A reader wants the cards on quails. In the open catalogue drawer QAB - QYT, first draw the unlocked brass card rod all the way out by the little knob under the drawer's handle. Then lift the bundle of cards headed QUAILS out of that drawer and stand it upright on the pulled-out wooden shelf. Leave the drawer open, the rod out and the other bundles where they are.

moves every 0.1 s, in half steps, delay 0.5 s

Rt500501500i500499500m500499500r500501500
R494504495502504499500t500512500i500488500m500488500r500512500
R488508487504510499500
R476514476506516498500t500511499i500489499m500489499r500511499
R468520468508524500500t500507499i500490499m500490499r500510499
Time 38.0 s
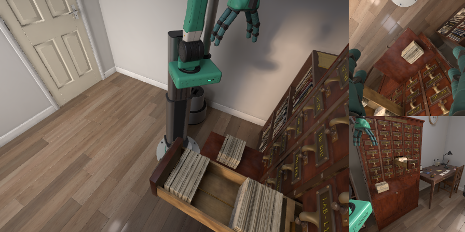C547 R557559403500600500596500527126t518426647i518574647m482574647r482426647e532511473

R459528460510530499500t500506500i500489500m500489500r500511500
R455532453512534497500t500505500i500488500m500488500r500512500
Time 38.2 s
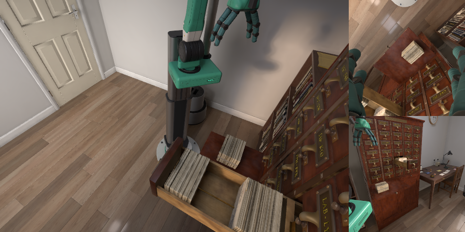C547 R557560403500600500597500526125t518429647i518571647m482571647r482429647e532511473

R452532449511536495500t500506500i500488500m500488500r500512500
R451530452511536495500t500507500i500488500m500488500r500512500
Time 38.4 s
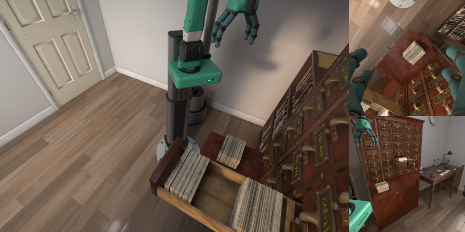C547 R555561401501600502598499521107t518438647i518561647m482561647r482439647e533511471

R451530454511534495500t500508500i500488500m500488500r500512500
R451532454511534495500t500509500i500488500m500488500r500512500
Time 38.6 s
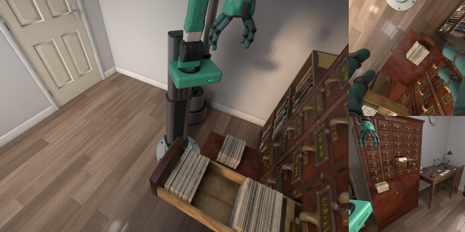C547 R550564397502600506599498510097t518442646i518555646m482555646r482445646e533512466

R451532452512536492500t500509500i500488500m500488500r500512500
R451532452512536490500t500509500i500488500m500488500r500512500
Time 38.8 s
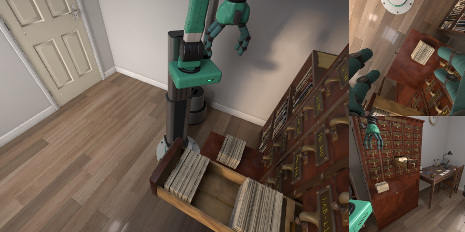C547 R545567392505599510600496496087t518446646i518548647m482548647r482452647e532513460

R451532454509536489500t500511500i500488500m500488500r500512500
R451530454507536490500t500512500i500490500m500490500r500510500
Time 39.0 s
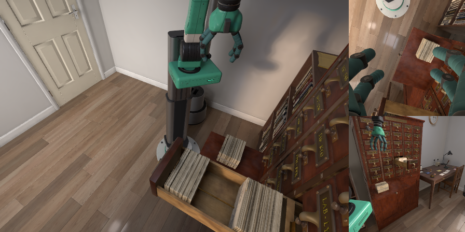C547 R540570387508599513598494484075t518450647i518541647m482541647r482459647e531514454

R452530456507534490500t500512500i500495500m500495500r500505500
R451532454509534487500t500512500i500496500m500496500r500504500
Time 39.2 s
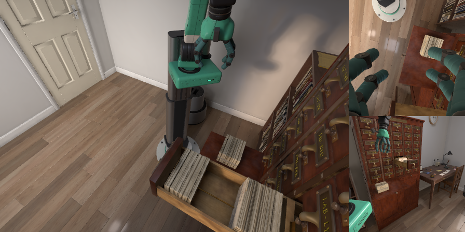C547 R535573382513598516595492470063t518456646i518534647m482534647r482466647e529516447

R454532455506534486500t500503500i500494499m500494499r500506499
R452530456506536486500t500511496i500480493m500480493r500520493
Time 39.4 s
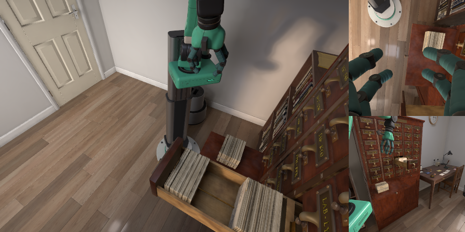C547 R530577377520596518590490458050t518462647i518527647m482527647r482473647e526519441

R452530458504536484500t500505499i500494498m500494498r500506498
R452530456504534484500t500514496i500485494m500485494r500515494
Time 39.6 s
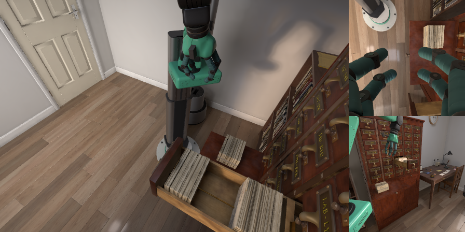C547 R525580372526595518583488446037t518470647i518523647m482523647r482477647e522522435

R454530457504534484500t500499502i500511504m500511504r500489504
R454530457501534483500
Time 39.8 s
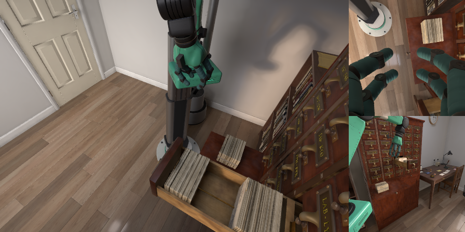C547 R520583367533593517575485436029t518476647i518521647m482521647r482479647e518525430

R455530459499534484500
R453530459499534484500
